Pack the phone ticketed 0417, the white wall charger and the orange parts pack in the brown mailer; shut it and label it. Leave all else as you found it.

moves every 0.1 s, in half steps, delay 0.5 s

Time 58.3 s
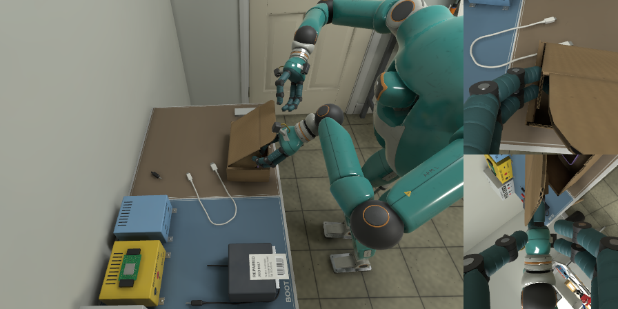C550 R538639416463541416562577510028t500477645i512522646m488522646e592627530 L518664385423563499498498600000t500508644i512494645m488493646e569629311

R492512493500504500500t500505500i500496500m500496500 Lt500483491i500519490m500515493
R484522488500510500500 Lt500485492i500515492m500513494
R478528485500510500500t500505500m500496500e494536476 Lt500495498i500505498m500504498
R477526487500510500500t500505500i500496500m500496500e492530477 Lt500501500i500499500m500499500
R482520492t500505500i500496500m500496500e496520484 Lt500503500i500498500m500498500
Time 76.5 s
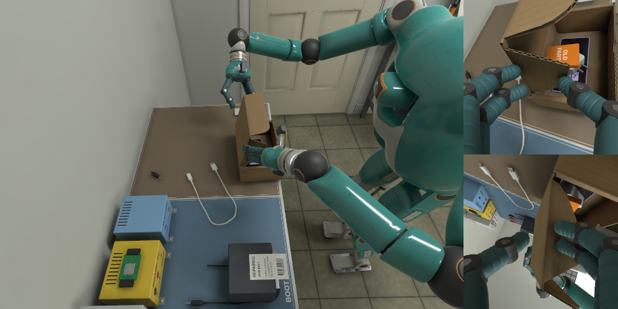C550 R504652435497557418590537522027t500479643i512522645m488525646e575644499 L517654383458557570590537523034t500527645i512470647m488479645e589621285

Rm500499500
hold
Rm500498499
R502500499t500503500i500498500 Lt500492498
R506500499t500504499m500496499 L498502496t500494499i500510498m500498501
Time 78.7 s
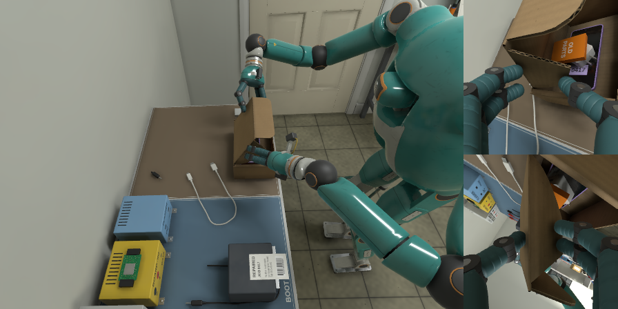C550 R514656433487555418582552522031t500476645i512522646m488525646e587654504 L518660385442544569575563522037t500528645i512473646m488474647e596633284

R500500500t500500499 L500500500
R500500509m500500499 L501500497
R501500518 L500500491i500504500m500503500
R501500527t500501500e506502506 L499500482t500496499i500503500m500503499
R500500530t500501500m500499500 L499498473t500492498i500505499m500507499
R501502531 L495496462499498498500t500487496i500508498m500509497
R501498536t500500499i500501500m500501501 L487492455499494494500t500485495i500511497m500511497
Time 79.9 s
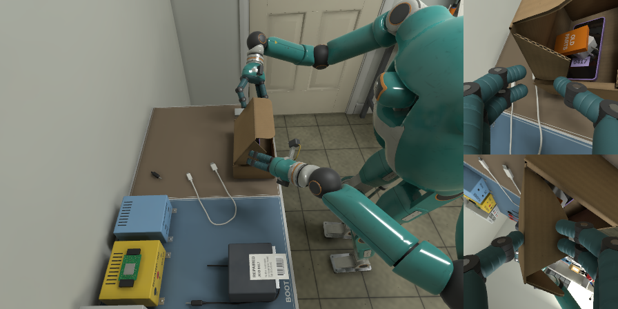C550 R514657441486555417582553522034t500473645i512524646m488526647e590654508 L517659377442544568574563523020t500518643i512480645m488482645e599626280

R500454496504514439500 L430516556485462447500
R498462479502512444500 L445522571486466453500
R497472461500512450500e459476463 L456528578487470459500
R497480445501512452500e462484455 L466538580489472463500
R497482427502512449500e462484446 L479546579489476467500
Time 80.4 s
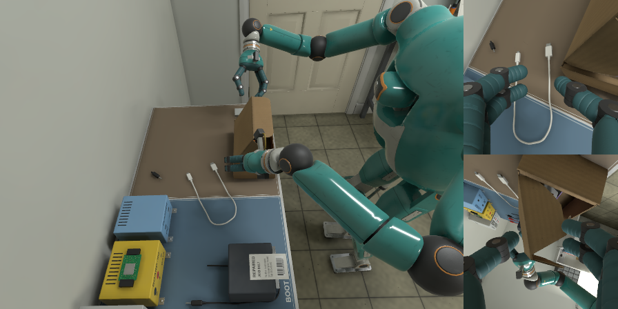C550 R515647449498558418595525516052t500465645i512533646m488535647e582643510 L498658376449573546585534541029t500524646i512477647m488477647e575620298

R496488416501512452500 L492552570491482475500
R497498418501508461500 L508554553494488485500
R498504421501506472500 L517546532498492492500
R500510425500504484500 L520534512498496496500
R501514434500504491500 L519522501
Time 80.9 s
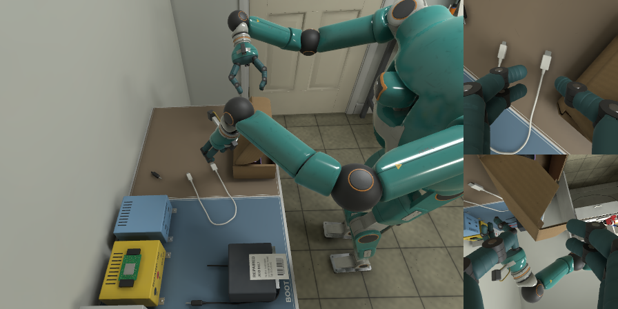C550 R515639440518555418597475504055t500463645i512535646m488536647e571636500 L485666395474593524578506563029t500524646i512477647m488477647e557616337

R499510451499502494500
R500506470500502496500
R500504487
hold
L500502500
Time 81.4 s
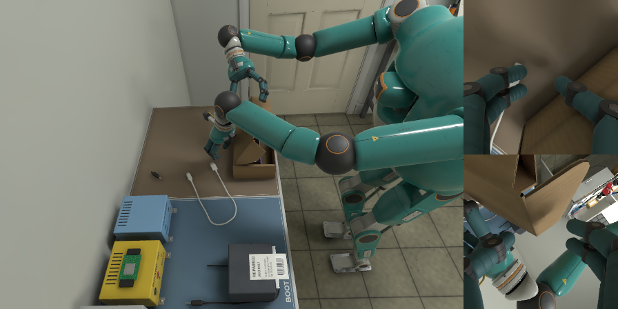C550 R514640418528549418586448499055t500463645i512535646m488536647e566635487 L489678405483597518573500569029t500524646i512477647m488477647e556619347

hold
R503504501
R507518501500500496500
R515530499501500502500
R529534498502500529500 L502502499
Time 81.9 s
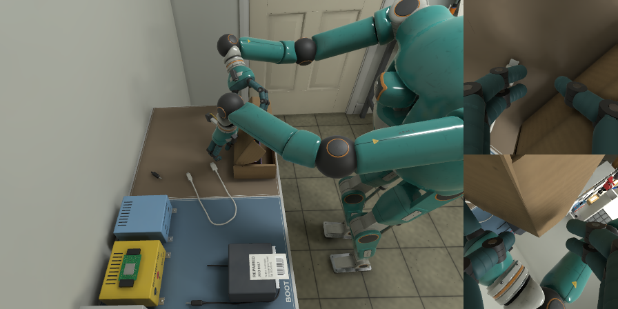C550 R514641412528548417584446497055t500463645i512535646m488536647e565636485 L489678405483597518572500569029t500524646i512477647m488477647e556619346

R538532500501500556500t500505500i500495500m500495499e551564545
R539532501502498572500t500500501i500500501e561568546 L503500501
R531530499501498574500m500495500 L503498501
R522528499501500570500t500498500i500502500m500496500
R513526500501500561500t500502499i500498499m500500501 L502500499
R504524500501500545500t500509498i500493499m500496499 Lt500501500
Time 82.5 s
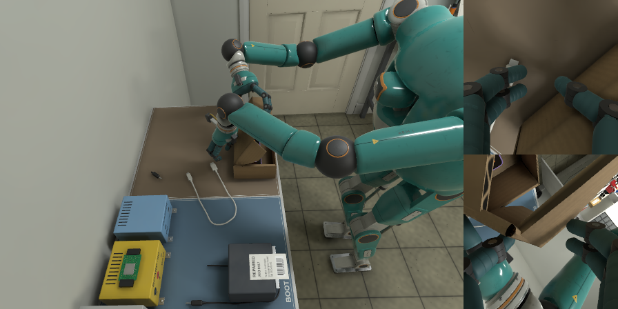C550 R519647412521552418591458497055t500463645i512536646m488536647e572645491 L489679405483597518573500569029t500524646i512477647m488477647e557619346

R497524499501500522500t500516497i500488498m500492498
R491524500499500494500t500517496i500486497m500489497
R489522501500498479500t500512497
R491512500500500484500t500510498i500485497m500491498
Rt500504500i500491499m500494500
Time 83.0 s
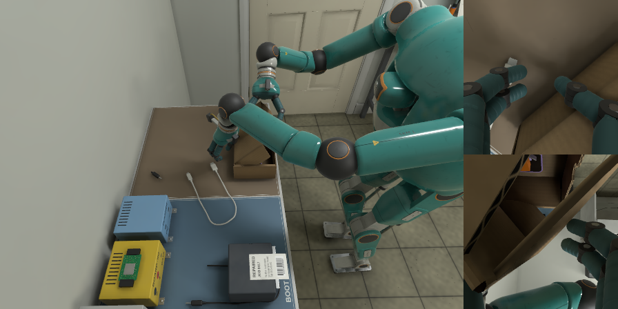C550 R524655412486556419598519497051t500464645i512535646m488530647e587658500 L490678405482597518573500569029t500524645i512477647m488477647e556620345

Rt500499502i500496501m500497501
Rt500497502i500500501m500499501
R501508502501500502500t500498501
R509514500501500511500t500501499i500499499m500499499
R513520500501500515500m500499499
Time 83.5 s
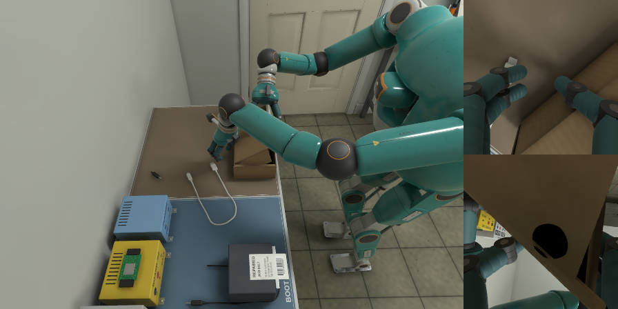C550 R523659412488556418599517497026t500480642i512524645m488522644e586658498 L490678405483597518572500569029t500524645i512477647m488477647e557620345

R516524500500500513500
R513522500499500503500 Lt500502501
R511516499500500484500
R509510500500500466500t500498502i500500501m500501501
R509508500500500457500t500502500i500498500m500498500
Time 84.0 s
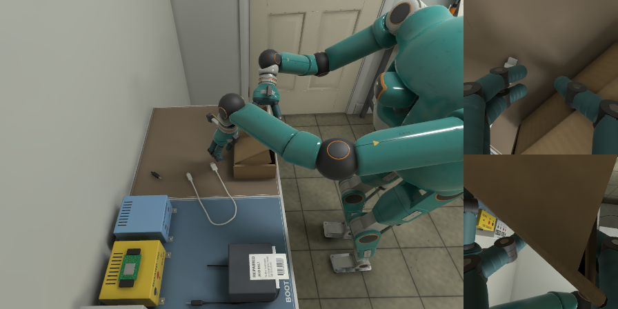C550 R524661412485556419597523497029t500477644i512525646m488522646e590660500 L490679405483597519572500569029t500524645i512477647m488477647e556620345

R509512500499500455500t500507499i500494499m500495499
R508516498500500457500t500510498i500493498m500494499
R506518499500500462500t500508499i500495499e484498479
R504516500500500470500t500503500m500498500
R504514498499500478500t500494502i500504502m500507502 Lt500500499
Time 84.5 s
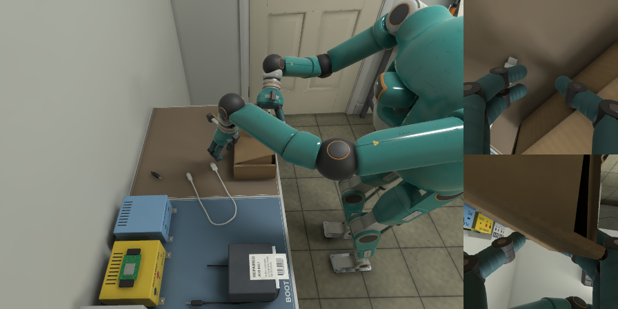C550 R527665412490557418599513497034t500474644i512526646m488523646e589660499 L490678405483597518573500569030t500525646i512477647m488477647e556620345

R502508499500500487500t500491503i500505502m500508502
Rt500490502 L498498501
Rt500491501
Rt500492501
Rt500493502 Lt500499500
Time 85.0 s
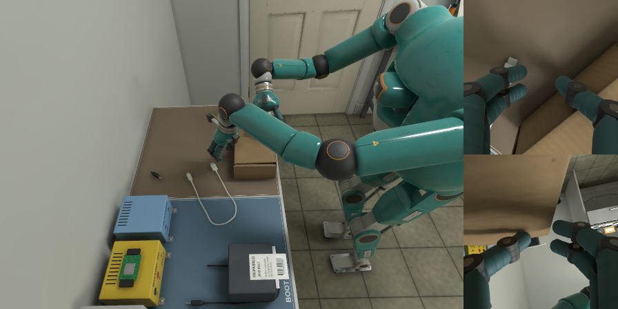C550 R529668412509556418598480497021t500481644i512520645m488518645e586659495 L490679405483597519573500569030t500525646i512477647m488477647e556620345

R498500501t500493502
hold
hold
hold
hold
